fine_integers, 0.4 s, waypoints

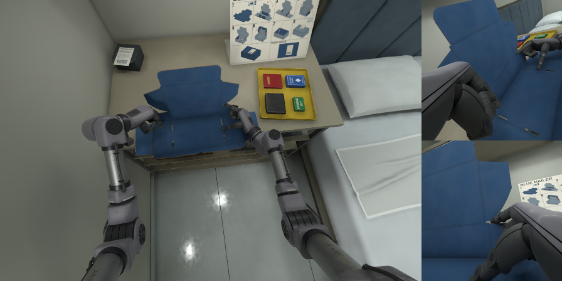R 604 -133 844, 46 76 -46, 82 -16 55, 69, tips 19 -9 124, 26 106 124, 5 44 74, -11 40 66, -27 37 60. L 561 144 924, 0 -33 -94, -74 63 -22, 0, tips 21 -44 80, 20 -47 124, 5 -44 74, -11 -40 66, -27 -37 60. Base. Head -9 69. Camera 216 -9 1576, 36 -5 -93, -15 -99 0
60392,-13259,84403,-16714,-18985,-15205,6891,1856,-935,12407,2594,10557,12432,500,4356,7393,-1127,3974,6621,-2695,3719,5970,56061,14438,92375,12093,-27108,4634,0,2068,-4405,8019,2037,-4682,12435,500,-4365,7406,-1133,-4043,6617,-2694,-3714,5990,0,0,0,-1504,12000

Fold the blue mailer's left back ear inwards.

60097,-13092,83925,-16600,-19364,-15348,7877,54,-1584,11815,2692,11441,11938,500,4363,7392,-1101,3983,6621,-2650,3731,5963,56579,17876,92504,14963,-25017,4139,0,2067,-4415,7998,2028,-4670,12490,500,-4318,7469,-1114,-4045,6608,-2688,-3688,6022,4,-9,1,-1486,12000
